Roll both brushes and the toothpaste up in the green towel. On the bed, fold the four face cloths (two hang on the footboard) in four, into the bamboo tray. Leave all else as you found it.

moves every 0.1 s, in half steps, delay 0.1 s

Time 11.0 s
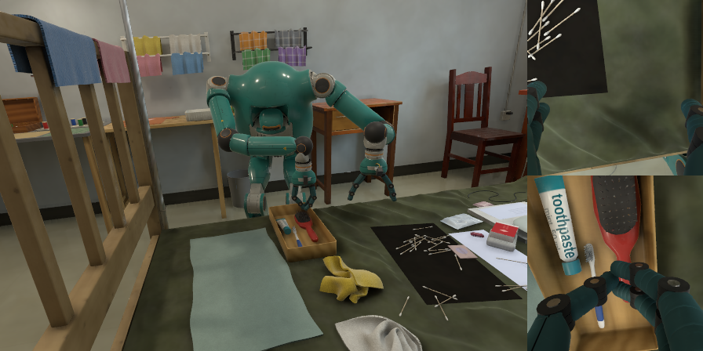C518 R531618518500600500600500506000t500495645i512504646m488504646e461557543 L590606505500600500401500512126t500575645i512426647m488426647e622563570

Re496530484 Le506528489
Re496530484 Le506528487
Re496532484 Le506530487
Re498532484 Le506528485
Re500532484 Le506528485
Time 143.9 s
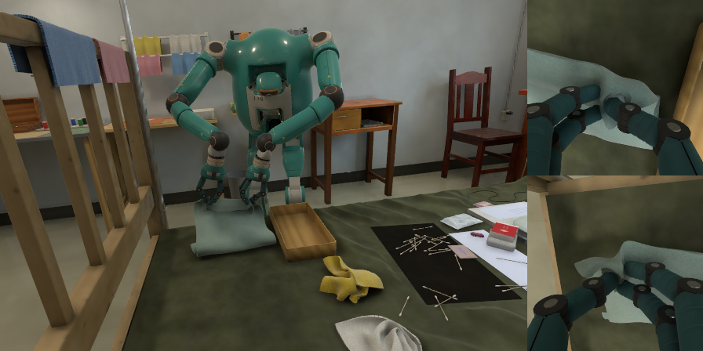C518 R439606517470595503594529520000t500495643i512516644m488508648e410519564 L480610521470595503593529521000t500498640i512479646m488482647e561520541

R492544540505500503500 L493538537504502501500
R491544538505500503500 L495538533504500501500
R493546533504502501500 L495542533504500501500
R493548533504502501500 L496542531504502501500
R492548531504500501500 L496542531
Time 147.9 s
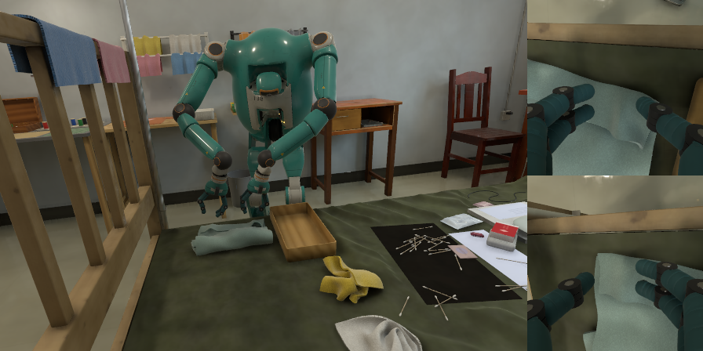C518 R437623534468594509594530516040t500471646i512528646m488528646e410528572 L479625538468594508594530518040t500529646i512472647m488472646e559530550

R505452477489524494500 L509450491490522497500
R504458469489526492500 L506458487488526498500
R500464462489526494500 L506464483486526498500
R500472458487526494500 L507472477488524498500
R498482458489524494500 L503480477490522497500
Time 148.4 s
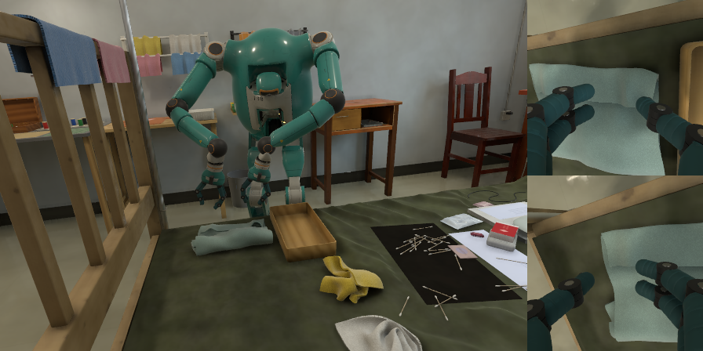C518 R438612525475597505596525491040t500471646i512528646m488528646e406524571 L481614533471596504595529493040t500529646i512472647m488472646e563522543

R499490466491518495500 L501490482492516499500
R500496476493512497500 L500496486494510499500
R500498486 L503500492
hold
L500500500
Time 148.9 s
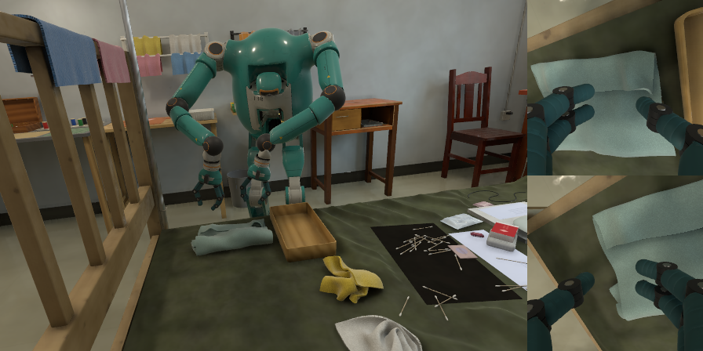C518 R438611519478598503596522480040t500471646i512528646m488528646e407523570 L482613530472596502595528484040t500529646i512472647m488472646e562520541

hold
Rt500496500i500504500m500505500 L500500498500502500500t500504500i500496500m500496500
R499500496500506500500t500487500i500513500m500513500 L499500494498508500500t500513500i500487500m500487500
R503500490498514498500t500480500i500521500m500521500 L498498488494514501500t500520500i500479500m500480500
R505500481495524497500t500475500i500526500m500525500 L497498480492522499500t500525500i500474500m500475500
R507500477493530497500t500478500i500523500m500523500 L498498474490530497500t500522500i500477500m500477500
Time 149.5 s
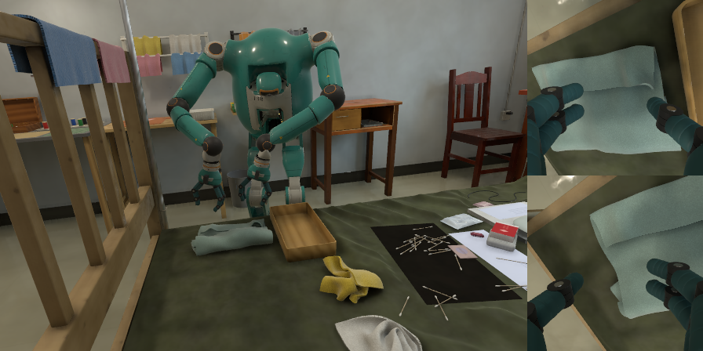C518 R438611517480598503593520471077t500452646i512547647m488547647e408524569 L481612528472596501593527473078t500548646i512453647m488453647e561519540

R506498473493534497500t500485500 L496496472490534497500t500515500
R508498473492534497500 L496496472490534497500
R508498475492534497500 L496496470488534500500
R506500475493534497500 L498498470488534500500
R506498475493534497500m500501500 L498498470488534498500
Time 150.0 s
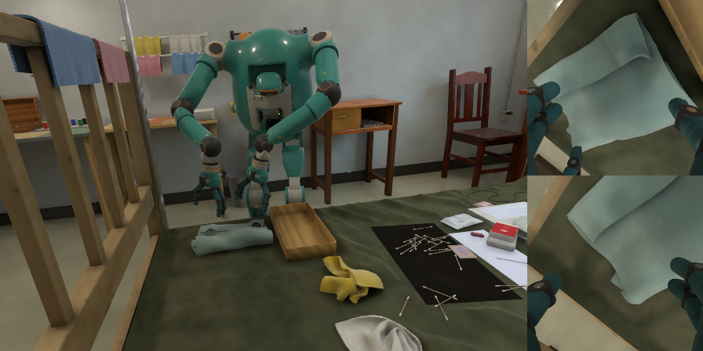C518 R440611510483599503580515441106t500438646i512561647m488561647e414525567 L481612520474597499579521443107t500563646i512439647m488439647e557516538

R506498475493534497500i500501500 L498496472490534497500
R508498475492534497500 L496496472490534497500
R508498475492534497500 L496496472488534498500e483488494
R508498475493534497500 L498498472488534500500e483488494
R506500473493534497500 L498498470490534499500
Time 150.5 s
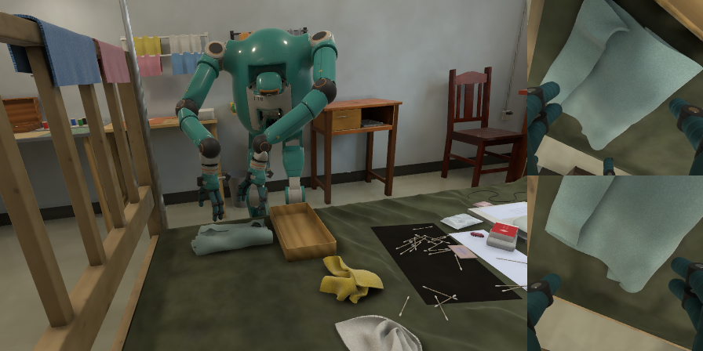C518 R442610503486599501559509420108t500437646i512562647m488562647e418526565 L480611513475597497559513421107t500563646i512439647m488439647e553514537

R508500473492532497500 L498496470490534497500
R507500477493532497500 L496496472488534498500
R507498477493532497500 L498498474488532500500
R505498479494528499500 L499498478492528499500
R506498483496520499500 L500498484494520499500
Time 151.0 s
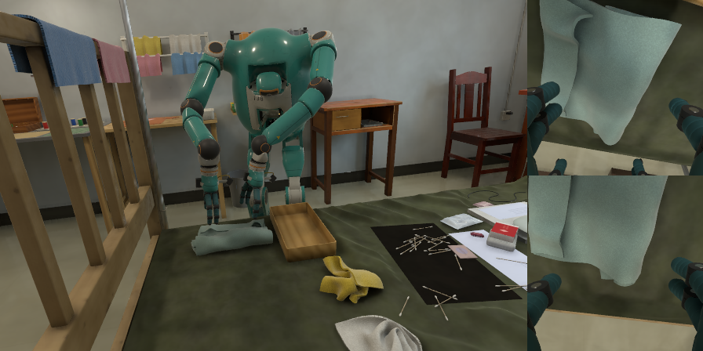C518 R444610496489599499532503405108t500437646i512562647m488562647e424525562 L479610505475597496532504405107t500563646i512439647m488439647e549513537

R503500490496512499500 L498498488494512499500
R501500496498506500500 L499500494496506499500
R502500500500502500500
hold
R500500500
R500502500 L500504500
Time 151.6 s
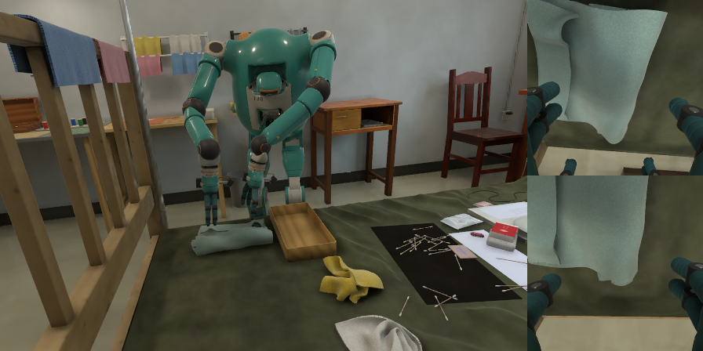C518 R445610495490599498524501403108t500437646i512562647m488562647e427525561 L479610503475597495524501403107t500563646i512439647m488439647e548513538

R501518504e499522504 L501518506502500500500e509534507
R501540508502500500500e497554508 L501538510504502499500e522572509
R499554510e497578510 L503554510e525592506
R498546500e497574510 L502548498e521584505
R497540494e501566508 L499542494e515576506
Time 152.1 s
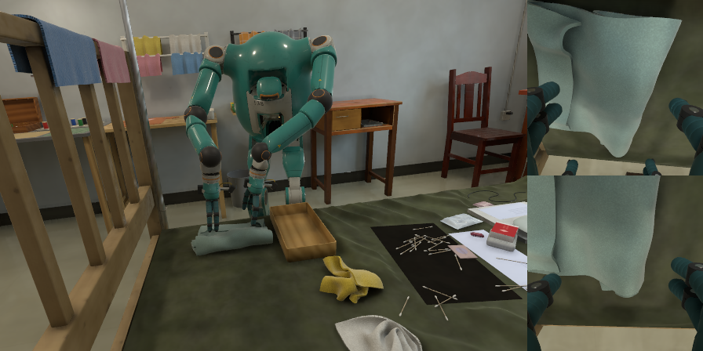C518 R445619496490599500524502403108t500437646i512562647m488562647e426538563 L479619505475597497523503403107t500563646i512439647m488439647e552530540

R499530492e501562506 L499530492498498500500e514568502
R499512492498500500500e499550506 L499514490e516552502
R499498494e501526506 L499500492498500500500e508526503
hold
hold
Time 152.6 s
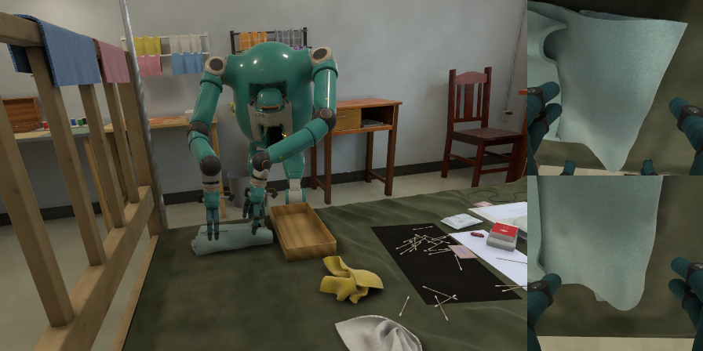C518 R445623494490599498525501403108t500437646i512562647m488562647e427548564 L479623503475597495524501403107t500563646i512439647m488439647e554540540

hold
R500502500
R500508502 L500506502
R501524504e507526505 L501522506e501530508
R501540506e509550509 L501540506e504556512
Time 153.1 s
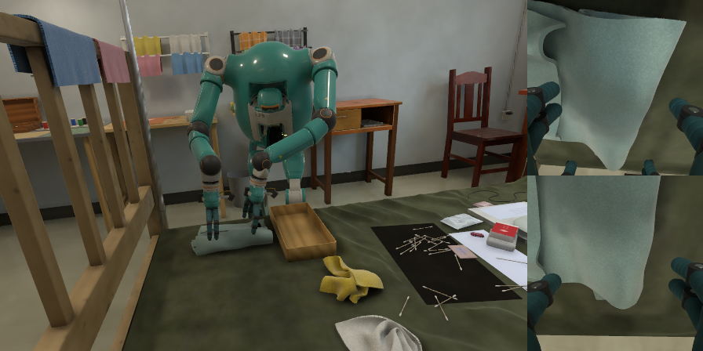C518 R445624495490599498525501403108t500437646i512562647m488562647e428550564 L479624503475597495524501403107t500563646i512439647m488439647e554543541

R501550506e509560509 L501550506502500500500e503564510
R500542498e508552503 L500544498e501554504
R499536496e508550503 L499538496e502550502
R499522494e504544501 L499522494498500500500e508544499
R499506494e504524501 L499506494e506524499
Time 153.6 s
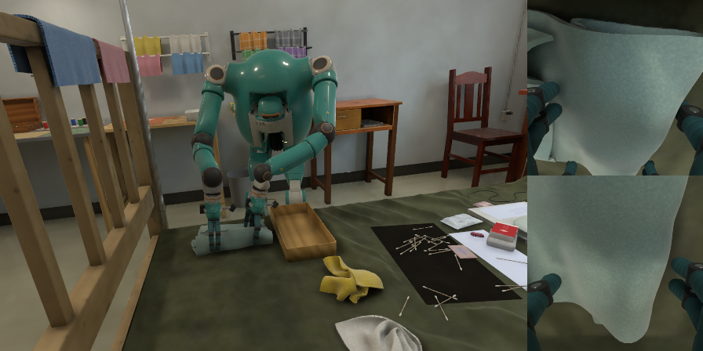C518 R445635495490599499524501403108t500437646i512562647m488562647e429562566 L479636504475597496524502403107t500563646i512439647m488439647e554555543

Re504506501
hold
L500502502
hold
hold
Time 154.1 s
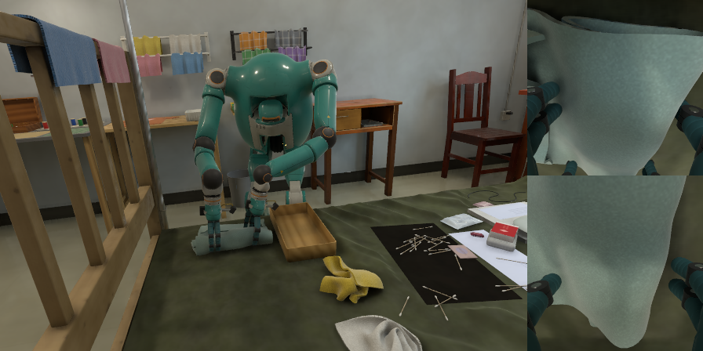C518 R445636494490599498525501403108t500437646i512562647m488562647e430565566 L479636503475597495524501403107t500563646i512439647m488439647e555558543

R500508502498502500500 L500506498
R500514502 L500512498
R500516502 L498514498
R500514500 L498514498
R502510500
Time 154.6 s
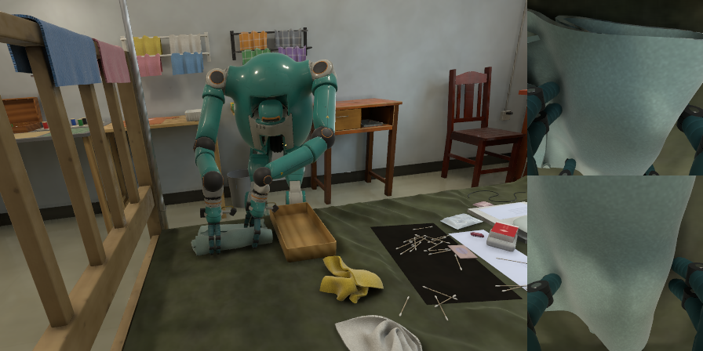C518 R445639495490599498524500403108t500437646i512562647m488562647e431566566 L479638503475597495524501403107t500563646i512439647m488439647e554558543

Li500499500
L500502500498498500500
R500500500
hold
hold
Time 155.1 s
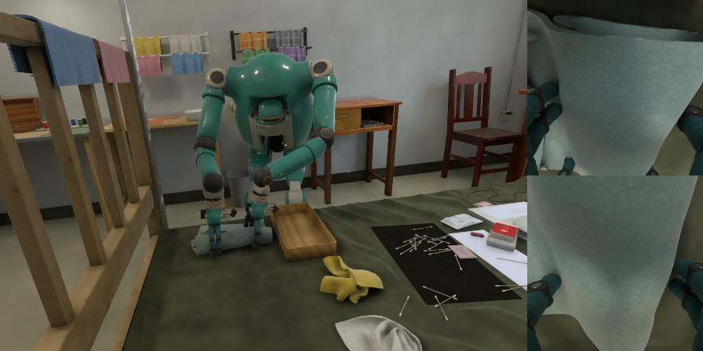C518 R445639495490599498524500403108t500437646i512562647m488562647e431566566 L479639502475597495524501403108t500563646i512438647m488438647e553558543

Rt500504500i500497500m500496500 Lt500496500i500503500m500504500
Rt500512500i500489500m500488500 Lt500488500i500511500m500511500
Ri500489500 Li500511500m500511500
Ri500489500m500488500 Lt500492500i500512500m500511500
Rt500505500i500489500m500488500 Lt500495499i500513500m500512500
Rt500505500i500489500m500488500 Lt500495500i500513501m500512500
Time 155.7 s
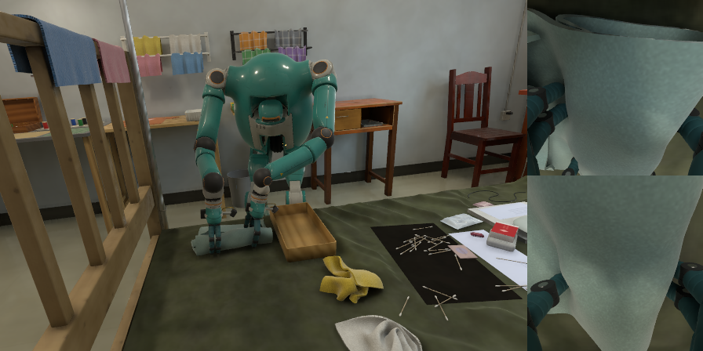C518 R445639495490599498524500403085t500447646i512550647m488549647e431566566 L479639503475597495524501403089t500553646i512445646m488448647e553558544

Rt500506500i500488500m500488500 Lt500493500i500513501m500512500
Rt500502500i500488500m500488500 Lt500501500i500503500m500501500
Rt500497500i500488500m500488500 Lt500495500i500506500m500505500
Rt500499500i500493500m500494500 Li500507500
Rt500509500i500498499m500498499 Lt500492501i500508501m500507500
